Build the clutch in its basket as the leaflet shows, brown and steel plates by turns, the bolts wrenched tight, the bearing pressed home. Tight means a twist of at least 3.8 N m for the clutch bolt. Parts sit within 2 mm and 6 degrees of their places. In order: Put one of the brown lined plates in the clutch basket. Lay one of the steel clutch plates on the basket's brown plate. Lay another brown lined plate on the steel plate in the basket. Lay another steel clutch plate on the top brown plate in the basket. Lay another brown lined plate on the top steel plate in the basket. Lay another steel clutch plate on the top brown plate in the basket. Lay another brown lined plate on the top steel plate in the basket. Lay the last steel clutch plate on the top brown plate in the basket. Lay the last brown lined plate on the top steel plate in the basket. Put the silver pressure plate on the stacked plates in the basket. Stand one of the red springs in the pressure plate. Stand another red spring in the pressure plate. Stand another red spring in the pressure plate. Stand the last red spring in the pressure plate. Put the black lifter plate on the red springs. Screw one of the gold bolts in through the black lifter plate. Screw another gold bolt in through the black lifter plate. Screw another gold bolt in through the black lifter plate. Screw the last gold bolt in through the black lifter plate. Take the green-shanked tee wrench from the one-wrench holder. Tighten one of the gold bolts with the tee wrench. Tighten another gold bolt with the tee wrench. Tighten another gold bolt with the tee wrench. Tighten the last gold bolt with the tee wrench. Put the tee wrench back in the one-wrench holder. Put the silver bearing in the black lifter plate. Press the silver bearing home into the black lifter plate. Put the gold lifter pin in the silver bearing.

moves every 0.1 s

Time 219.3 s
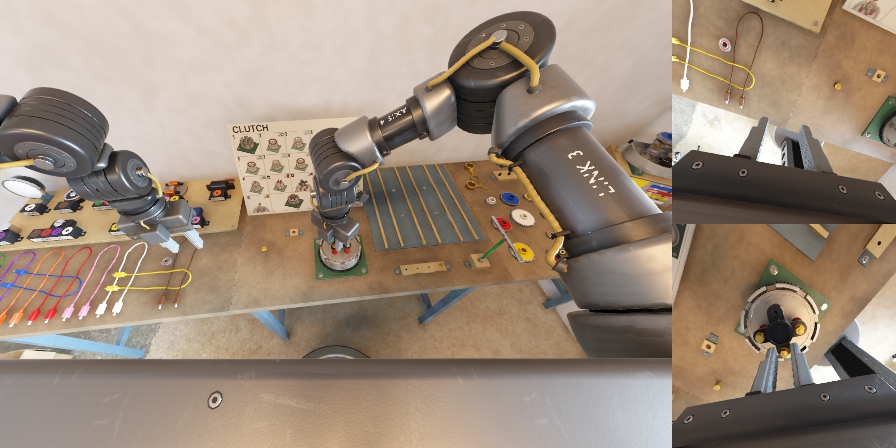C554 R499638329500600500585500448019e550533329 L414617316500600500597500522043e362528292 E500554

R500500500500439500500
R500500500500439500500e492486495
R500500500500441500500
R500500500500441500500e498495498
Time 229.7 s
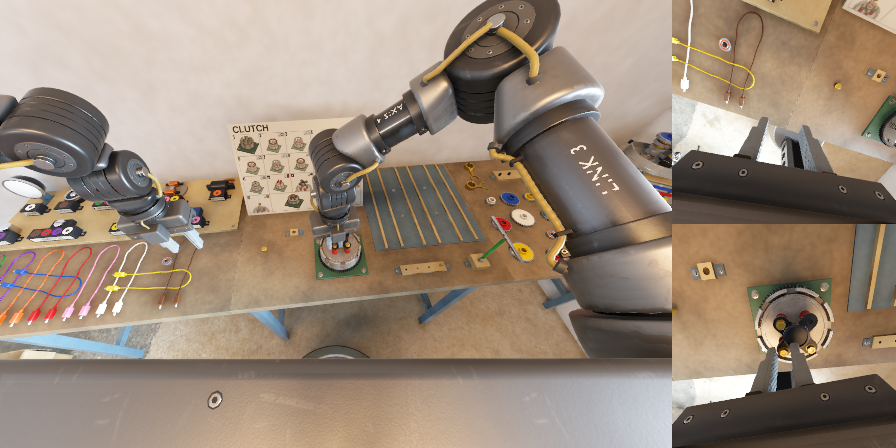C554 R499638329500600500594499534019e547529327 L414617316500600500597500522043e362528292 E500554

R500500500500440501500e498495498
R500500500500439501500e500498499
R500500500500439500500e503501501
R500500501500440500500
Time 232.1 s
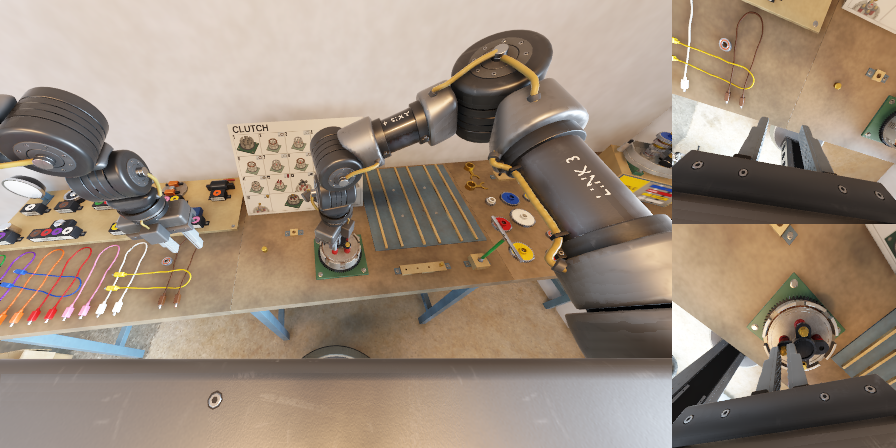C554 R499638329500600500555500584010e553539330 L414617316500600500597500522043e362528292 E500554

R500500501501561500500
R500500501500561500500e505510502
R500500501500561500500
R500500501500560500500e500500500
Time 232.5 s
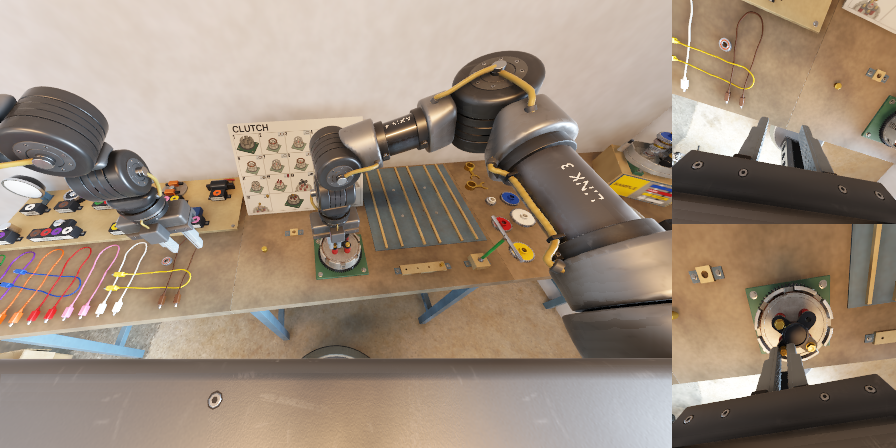C554 R499637329500600500600500508010e554543331 L414617316500600500597500522043e362528292 E500554

R501500501500560500500
R501500501500560500500e501496500
R501500501500560500500e501496500
R501500501500560500500e500500500
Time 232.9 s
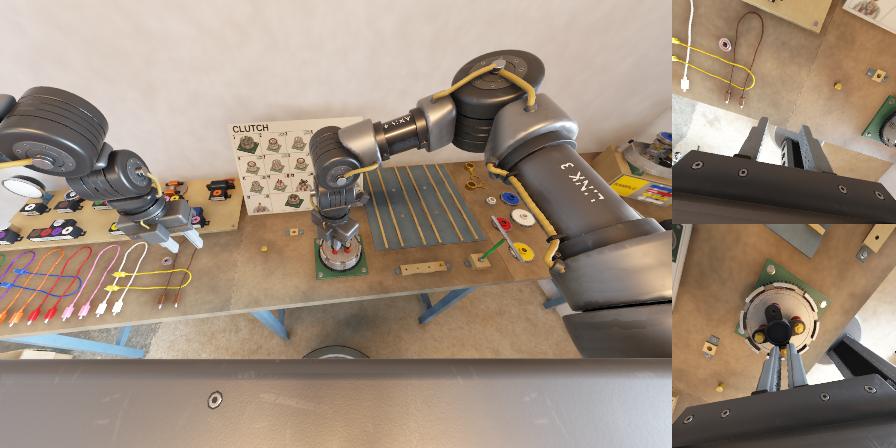C554 R499637329500600500569500428010e554543331 L414617316500600500597500522043e362528292 E500554

R501500501500560500500e500499500
R501500501500561500500
R501500501500561500500e501497500
R501500501499560500500e501497500
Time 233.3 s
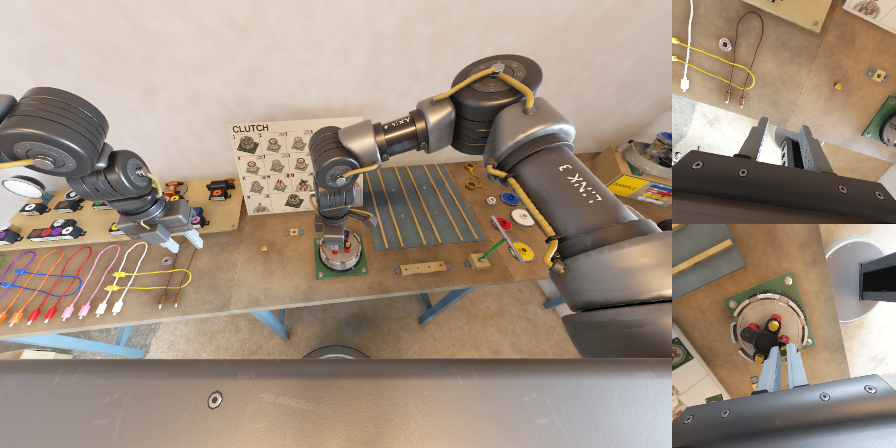C554 R499638329500600500486501401010e554543331 L414617316500600500597500522043e362528292 E500554

R501500500500560500500
R501500500500552500510e503504501
R501500500499512501508
R501500500500468500500e499489499
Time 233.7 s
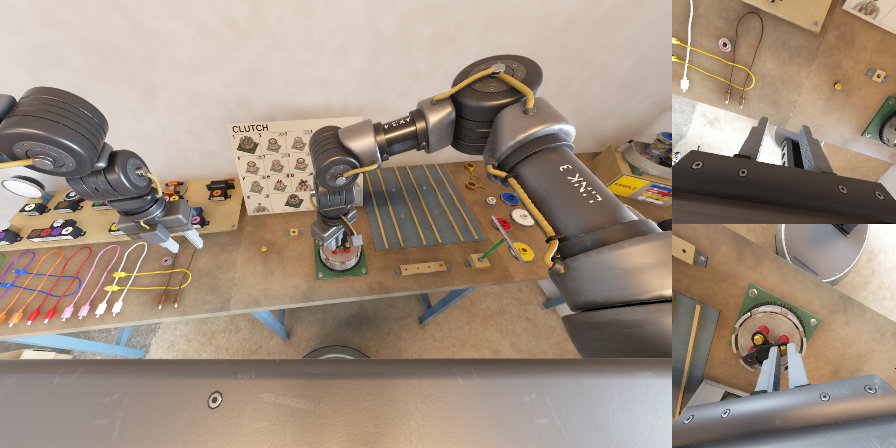C554 R499638329500600500433500426018e554544331 L414617316500600500597500522043e362528292 E500554

R500500500500446500500
R500500499500442500500
R500500500500442500500e494486497
R500500500500442500500
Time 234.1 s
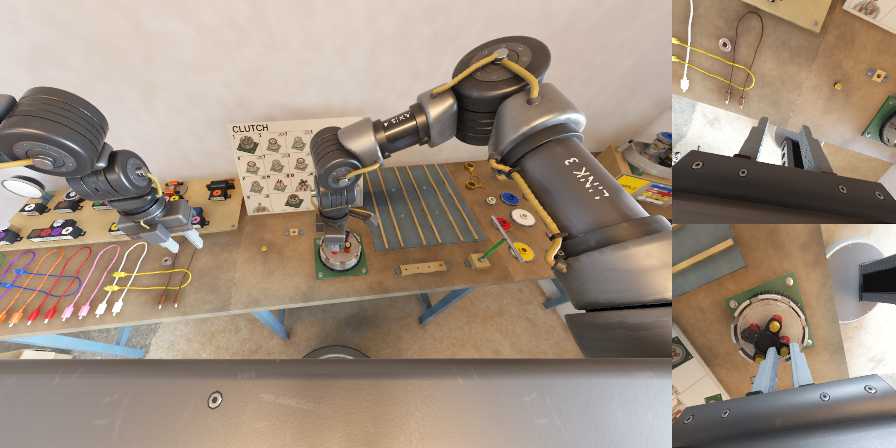C554 R499638329500600500510500400018e552538330 L414617316500600500597500522043e362528292 E500554

R500499500500442500500
R500499500500441500500e492487496
R500500500500442500500
R500500500500442500500
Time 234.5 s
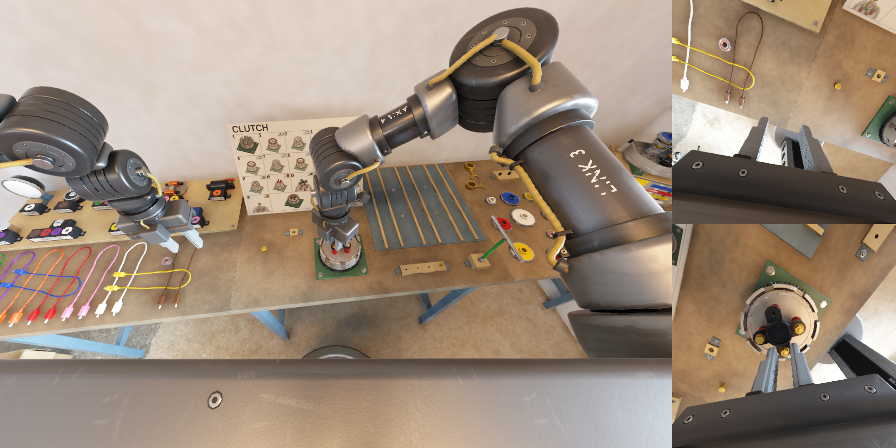C554 R499637329500600500582500443018e550532328 L414617316500600500597500522043e362528292 E500554

R501500499500442500500e493488496
R501499500500441500500
R500499500500442500500
R499500500500442500500
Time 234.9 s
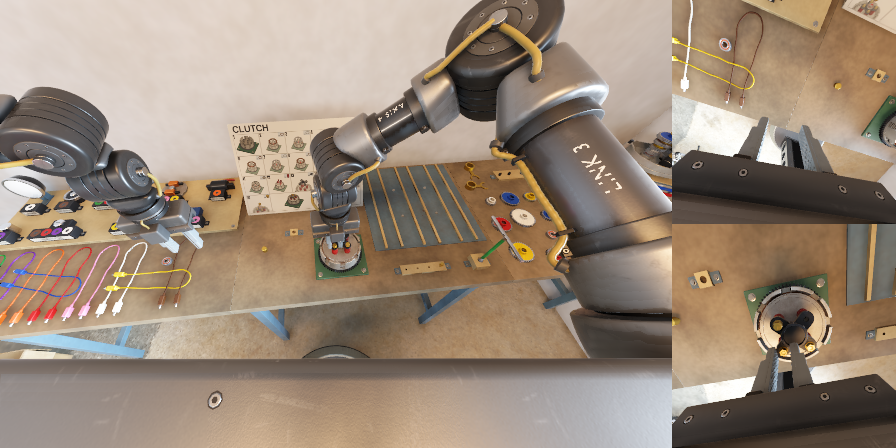C554 R499637329500600500597500525018e547528327 L414617316500600500597500522043e362528292 E500554

R500500500500442500500e497496498
R500499500500441500500e503501501
R501499500500442500500
R500500500500442501500e499498499
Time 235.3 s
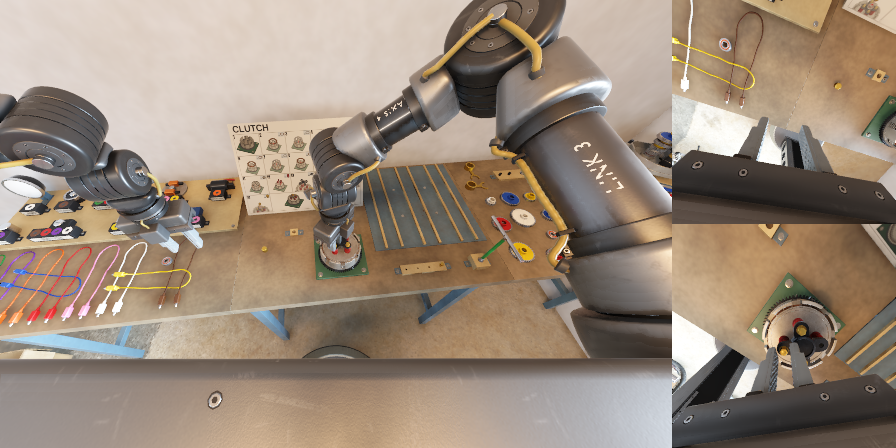C554 R499637329500600500544500590018e546527326 L414617316500600500597500522043e362528292 E500554

R500500500500441501500e500501500
R500500500500450500482
R500500500500489500500
R500500500500533500500
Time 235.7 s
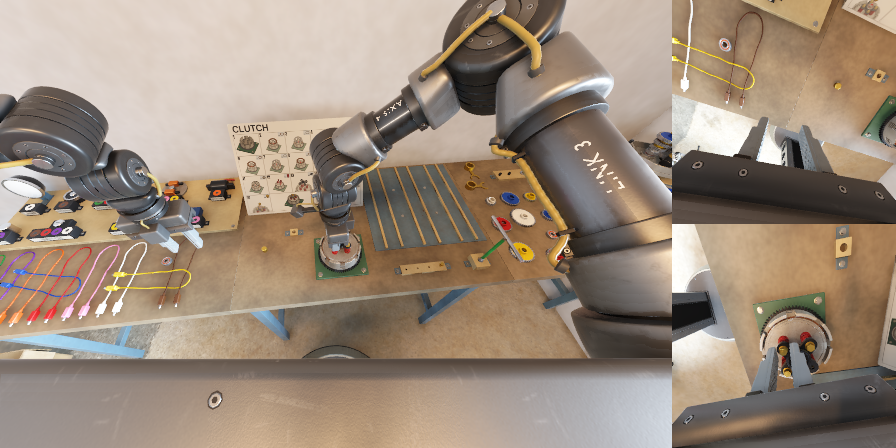C554 R499637329500600500487500599015e546526326 L414617316500600500597500522043e362528292 E500554

R501500500500555500500
R501500501500558500500
R501500501500558500500
R501500501500559500500
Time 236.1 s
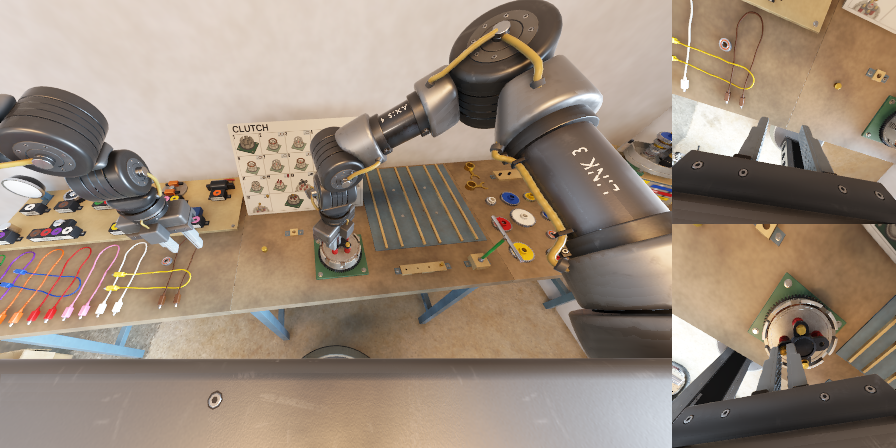C554 R499637329500600500565500576009e550532329 L414617316500600500597500522043e362528292 E500554

R500500501500558500500e505511503
R501500501500558500500
R501500500500559500500
R501500500500559499500
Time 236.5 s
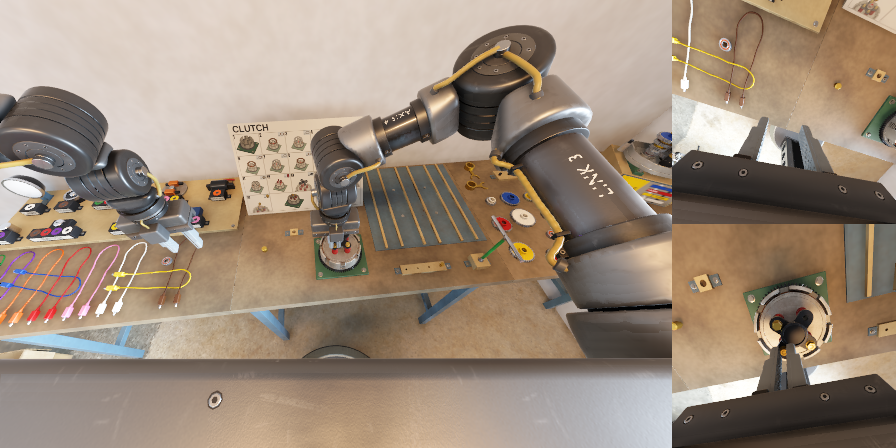C554 R499637329499600500600501499009e553537330 L414617316500600500597500522043e362528292 E500554

R501500500500557499500e503509502
R501500500500558500500
R500500500500558500500
R500500500500559500500e499504500
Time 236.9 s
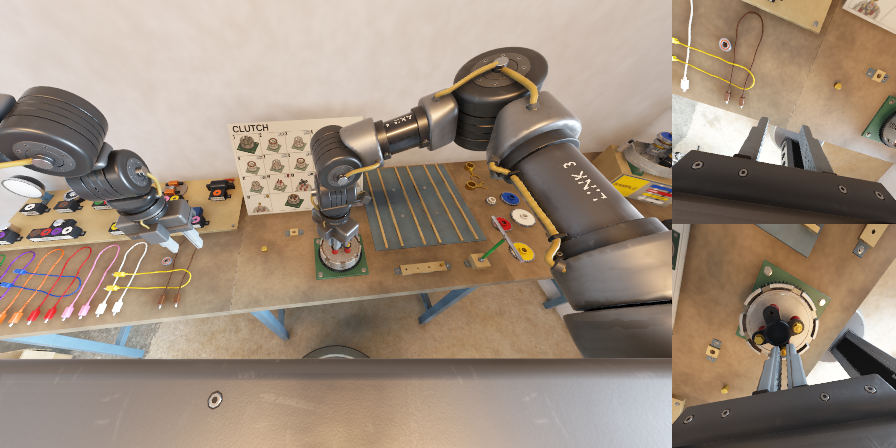C554 R499637329500600500565500424009e554543331 L414617316500600500597500522043e362528292 E500554

R500500500500559500500e500497500
R500500500500557500500
R500500500500558500500e500498500
R500500501500558500500
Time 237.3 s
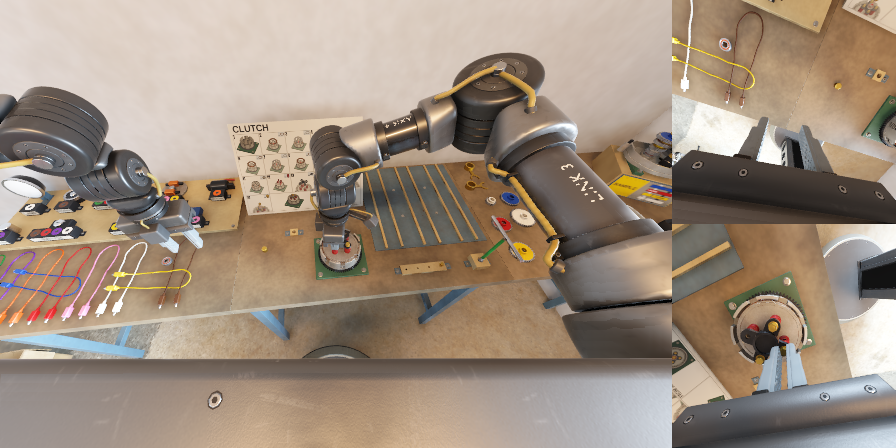C554 R499637329500600500484500401009e554543331 L414617316500600500597500522043e362528292 E500554

R500500501500559500500e502506501
R500500501500554500500e503503501
R500500501500534500500
hold
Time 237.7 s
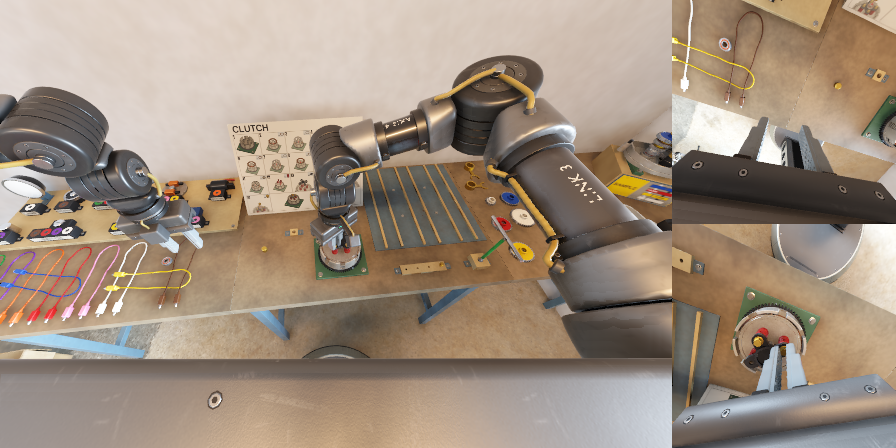C554 R499637329500600500423500436009e554544331 L414617316500600500597500522043e362528292 E500554

hold
hold
R500500501500500500510
hold
hold
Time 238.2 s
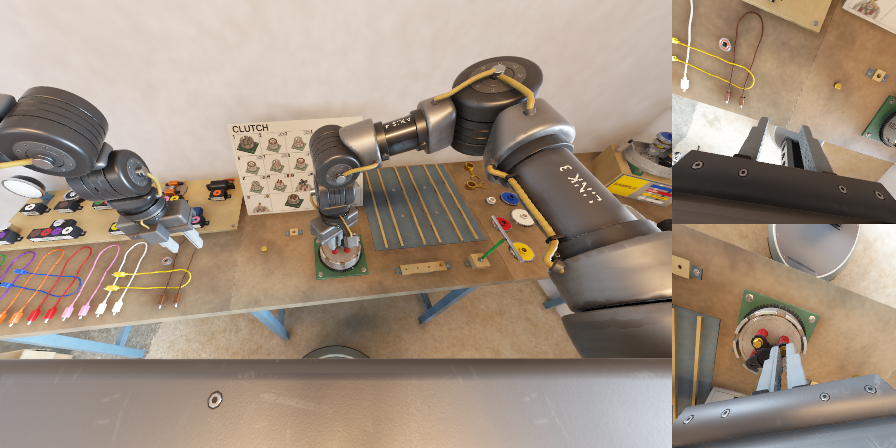C554 R499637329500600500421500438013e554544331 L414617316500600500597500522043e362528292 E500554

hold
R501495499
R501487499500499500500
R507483499500492500505
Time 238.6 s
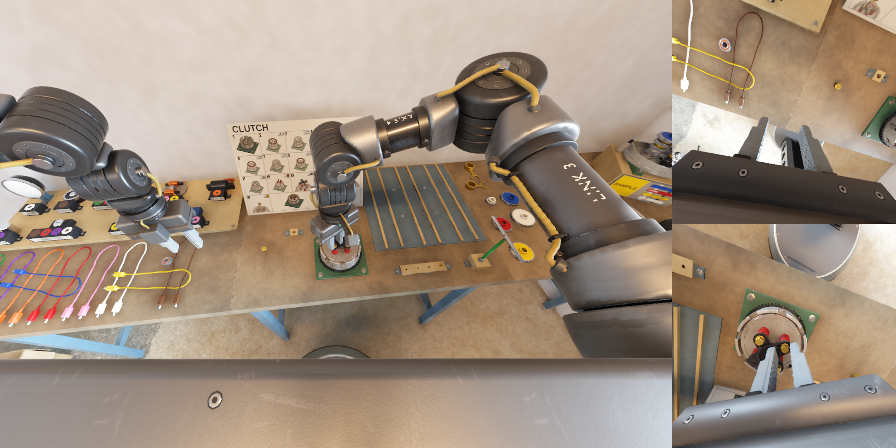C554 R499635329500600500422500438019e555542331 L414617316500600500597500522043e362528292 E500554

R518484499500480500500e518481499
R531492499500467500500e527483499
R541503498500456500500
R547510497500450500500
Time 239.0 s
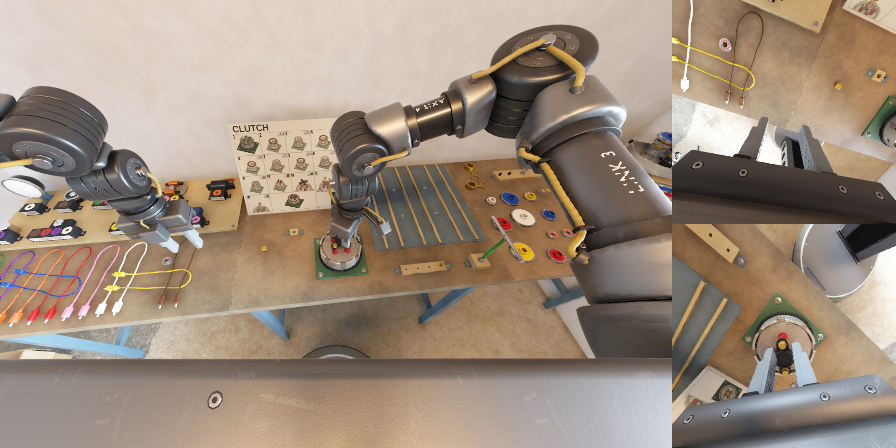C554 R511632328501600500456500410024e566536331 L414617316500600500597500522043e362528292 E500554

R549512498500447500500
R547512498500448500500e541500495
R546512497499448500500e540498493
R547511497500448500500
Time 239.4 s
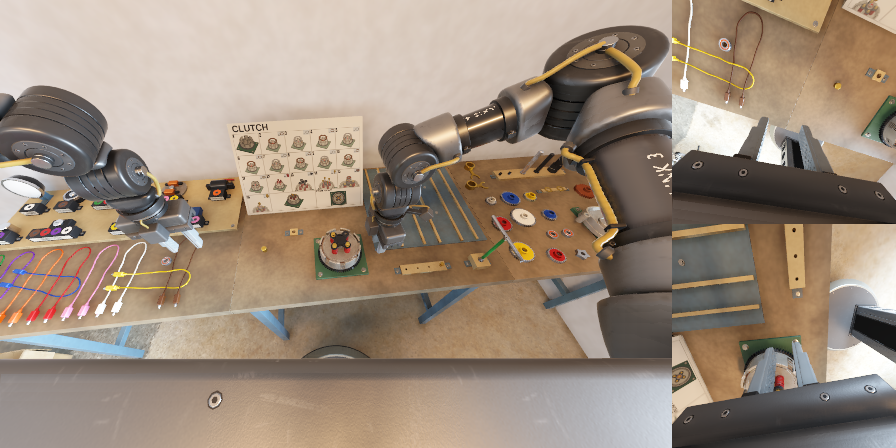C554 R532637327500600500533500405024e584536329 L414617316500600500597500522043e362528292 E500554

R547511498500448500500
R548512498500448500500
R548512498500447500500
R547512497500448500500
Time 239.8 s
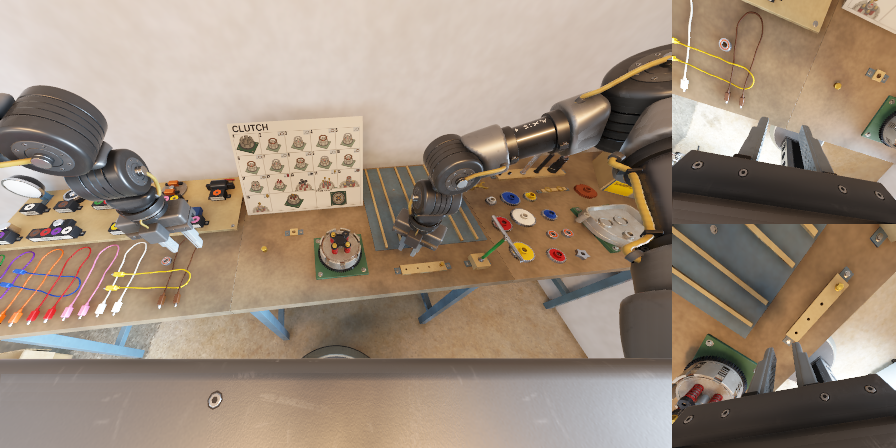C554 R552642326499600500589500455024e603539323 L414617316500600500597500522043e362528292 E500554

R547512497501447499500e545512479
R546512497501448499500e545516476
R546512498500449500500e542519473
R541510498500455500500
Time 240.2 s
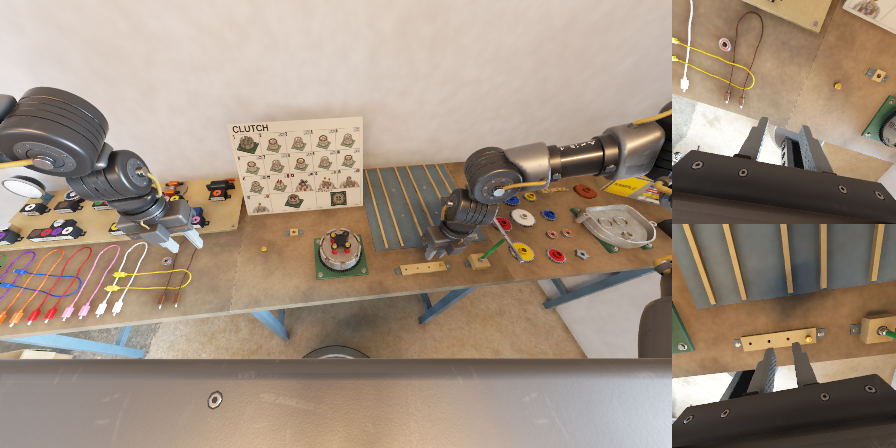C554 R572647325500600500596500529024e622545313 L414617316500600500597500522043e362528292 E500554

R530507499500467500500
R516503500500481499500
R506501500500492499500
hold
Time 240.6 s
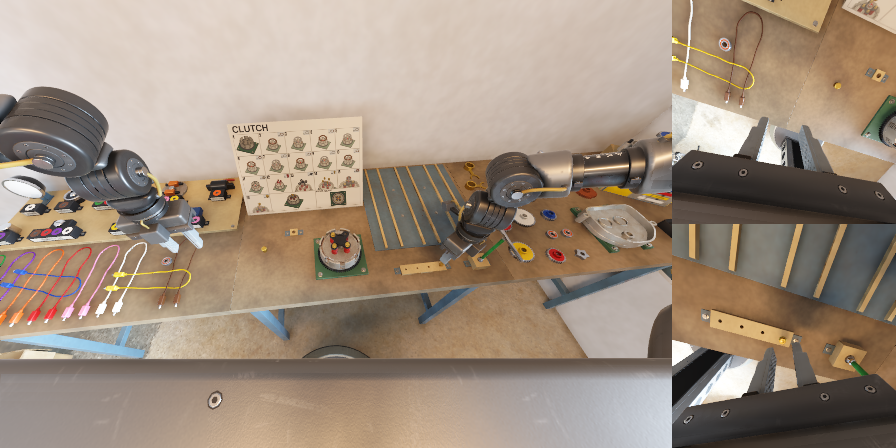C554 R581649325500600500581500559024e629547307 L414617316500600500597500522043e362528292 E500554

hold
hold
R499506499
R498512498
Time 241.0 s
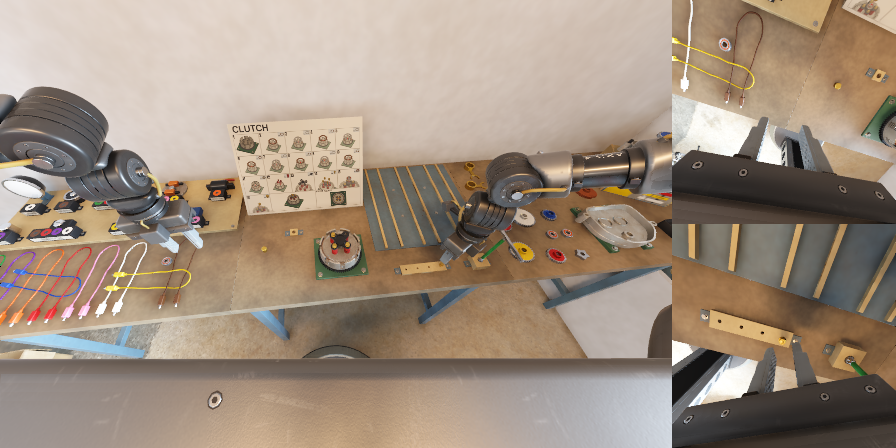C554 R580650325500600500581500559024e628547308 L414617316500600500597500522043e362528292 E500554

R498516499e500516501
R499517499e503520499
R500516499
R501512500500499500476
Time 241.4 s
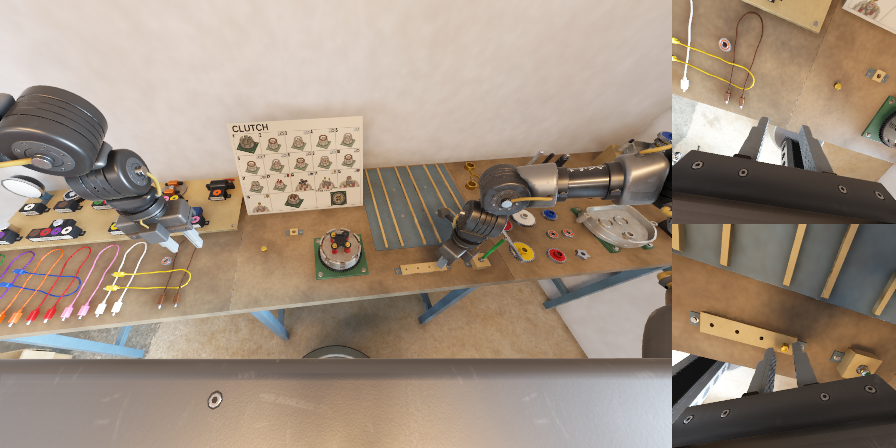C554 R580657324500600500581500559024e628554308 L414617316500600500597500522043e362528292 E500554

R500507500
hold
hold
hold
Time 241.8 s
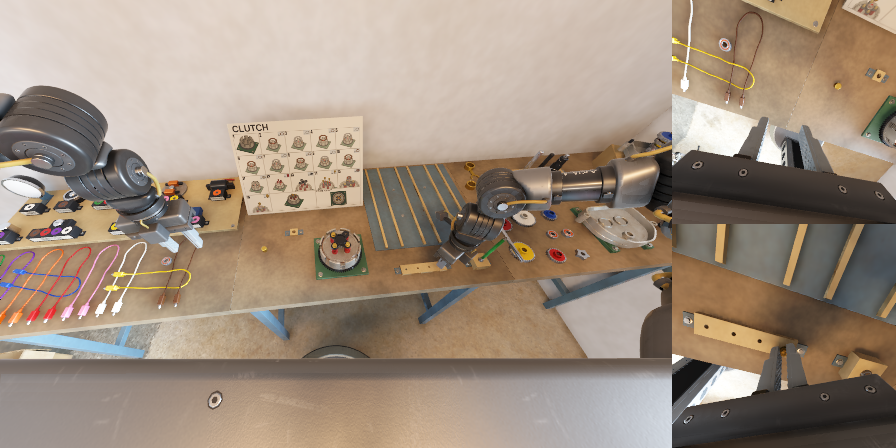C554 R580659324500600500580500559009e628555308 L414617316500600500597500522043e362528292 E500554

hold
R500498500
R500489500
R499479500
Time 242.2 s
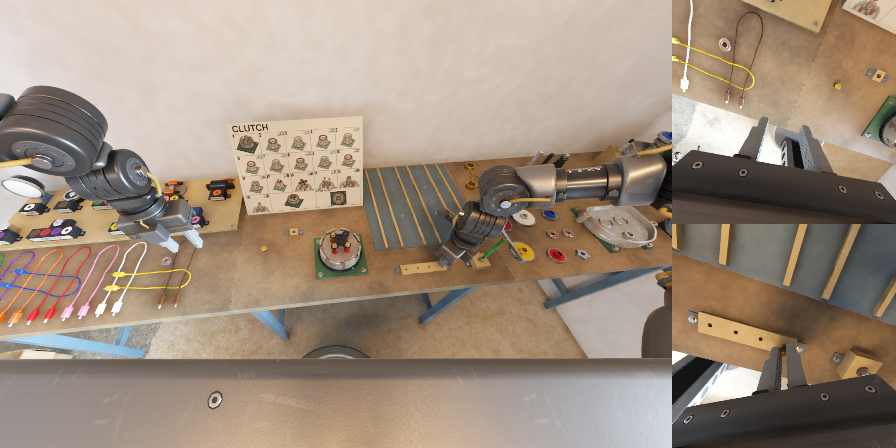C554 R580656324500600500580500559009e628554308 L414617316500600500597500522043e362528292 E500554

R493467501500495500500
R484460503500487500500
R468465506500473500500
R453474509500461500500e460478528
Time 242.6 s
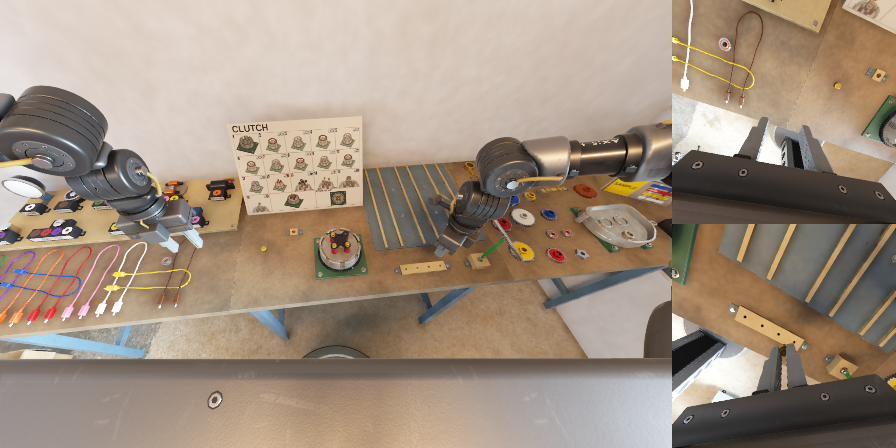C554 R570641327500600500560500580009e624545311 L413617316500600500597500522043e361528292 E500554

R445481511500455500500
R441484512500452500500
R442486511500451500500
R443486511500451500500
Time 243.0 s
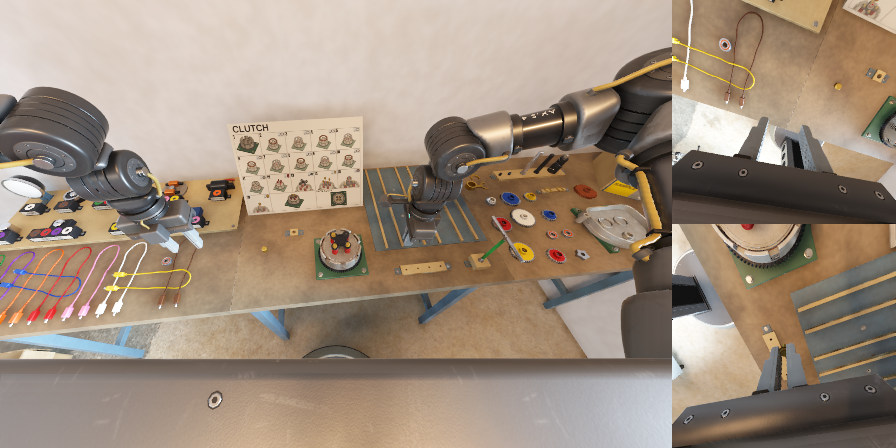C554 R546634331500600500493500600009e602538323 L414617316500600500597500522043e362528292 E500554

R441485512500451500500e442484517
R441485512500452500500e442482512
R442486511500451500500
R443487511500452501500
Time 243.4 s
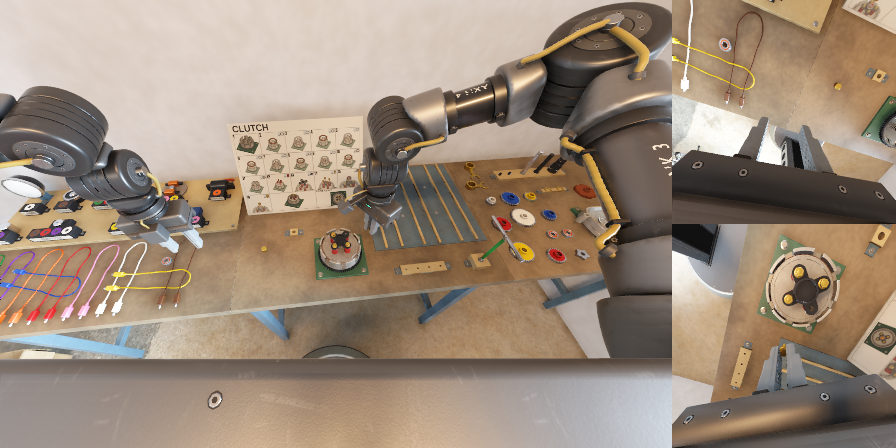C554 R520628336501600500428501569009e577532329 L414617316500600500597500522043e362528292 E500554

R453495509500460501500
R465504507500469501500
R481513504500482500500
R493516502
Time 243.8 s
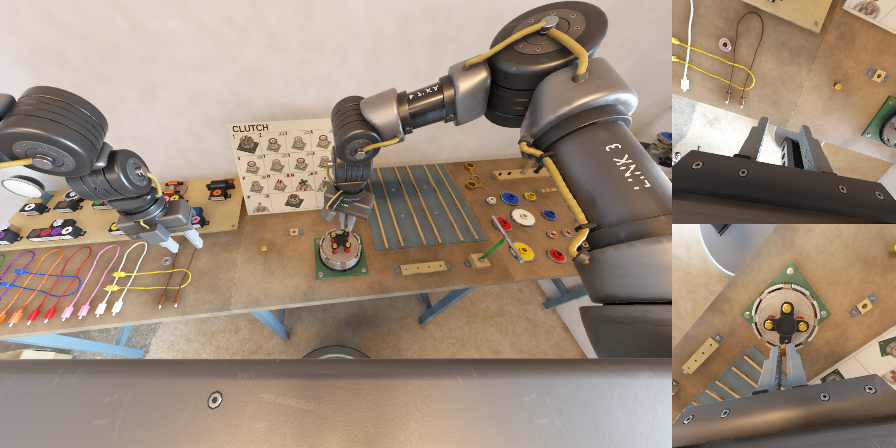C554 R507631339501600499407501538009e561532330 L414617316500600500597500522043e362528292 E500554

R499512501
hold
hold
hold
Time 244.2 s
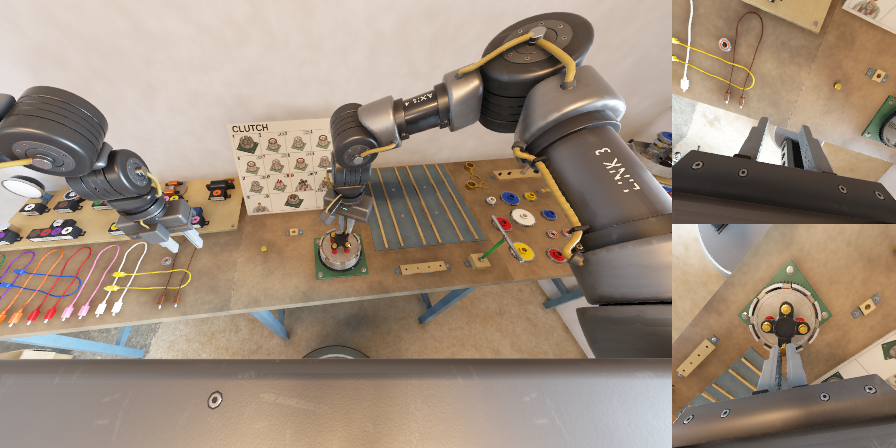C554 R507633339500600500408500538009e560534330 L414617316500600500597500522043e362528292 E500554

R500501499
R500502500
R500504500
R500504500
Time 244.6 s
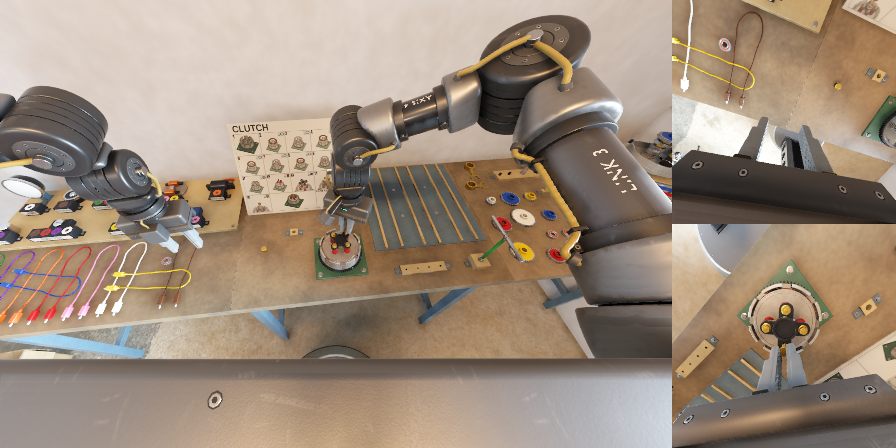C554 R507634339500600500408500538009e560535330 L414617316500600500597500522043e362528292 E500554

R500505499
R500505499
hold
R500501500500499501500
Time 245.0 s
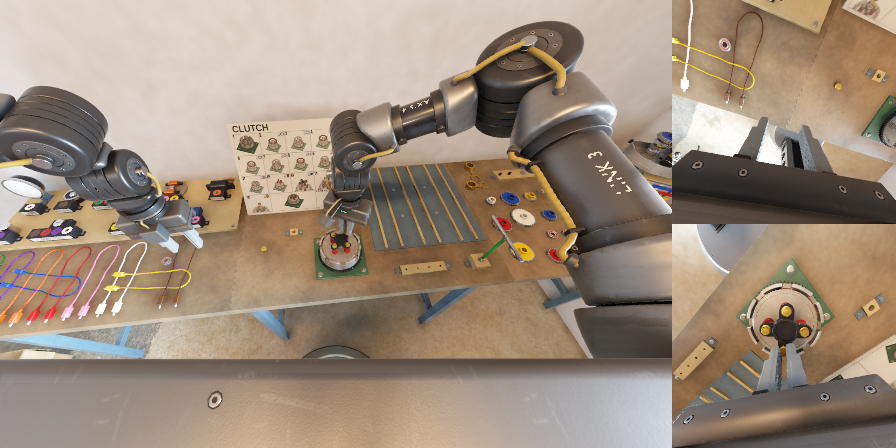C554 R507635339500600500407500538009e560536330 L414617316500600500597500522043e362528292 E500554

hold
R500499500500500500500
R500500500
R500501500
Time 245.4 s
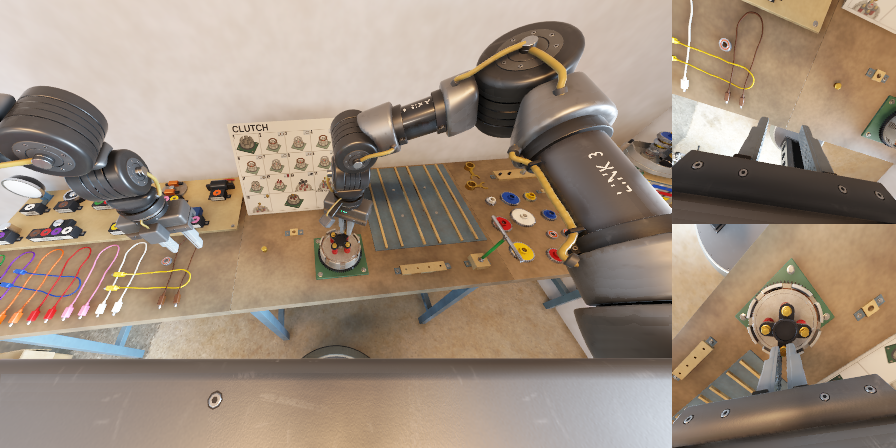C554 R507636339500600500407500538009e560536330 L414617316500600500597500522043e362528292 E500554

R500503500
R501504500
R501504500500504500500
R500502500500525500500
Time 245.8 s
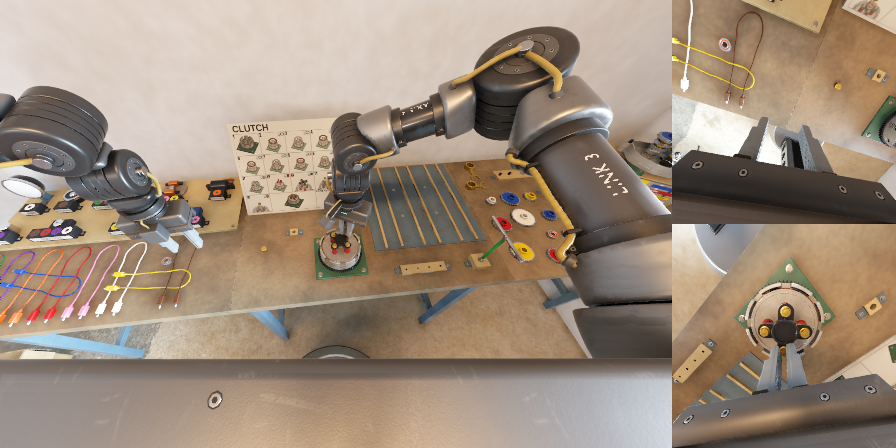C554 R507637339500600499410500544009e560537330 L414617316500600500597500522043e362528292 E500554

R500501500500547500500
R500501500500558500500
R500501500501561500500
R500501500501560500500e503508501
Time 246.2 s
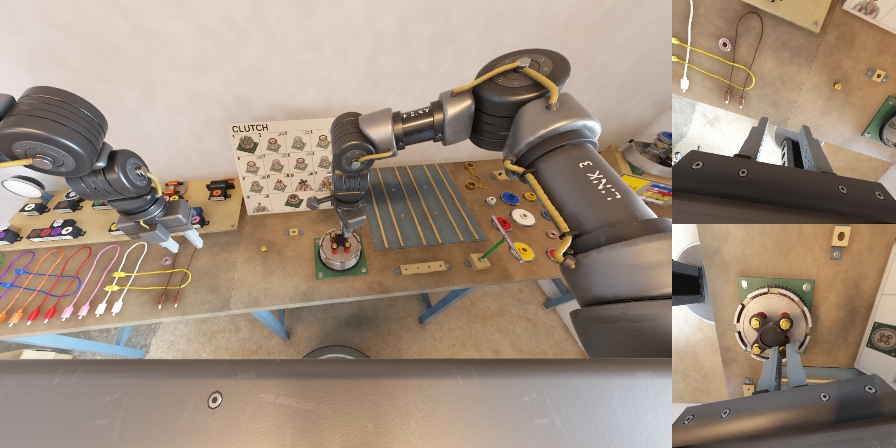C554 R507637339500600500473500596009e562542331 L414617316500600500597500522043e362528292 E500554

R500501500500560500500e500500500
R500501500500561500500
R500501500500560500500e500500500
R500501500500560500500
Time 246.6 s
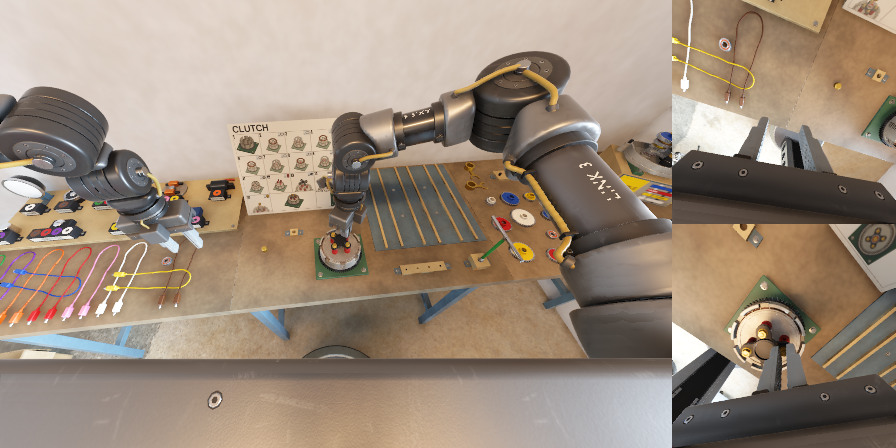C554 R507637339500600500559501581009e562543331 L414617316500600500597500522043e362528292 E500554

R500500500501561500500e500500500
R500500500500560500500e500498500
R500500500500560500500e500499500
R500500500500560500500e499500500
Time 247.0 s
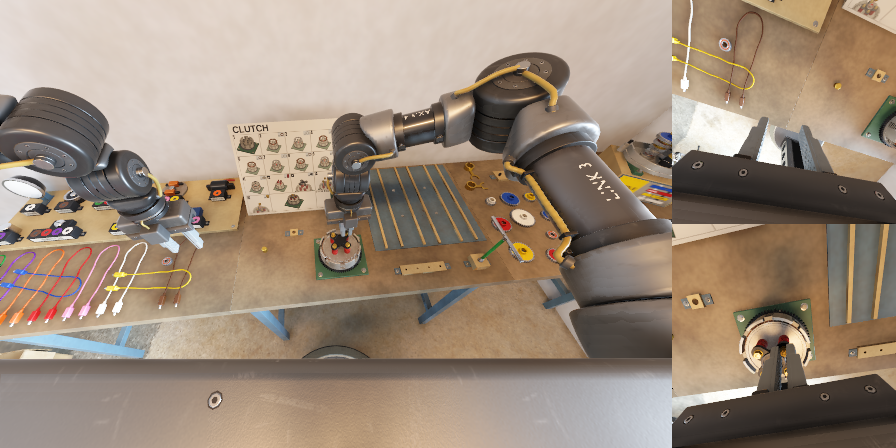C554 R507637339500600500600500505009e562543332 L414617316500600500597500522043e362528292 E500554

R500500500500561500500e500502500
R501500500500560500500e497498499
R501500500500560500500
R501500500500560500500e499499500
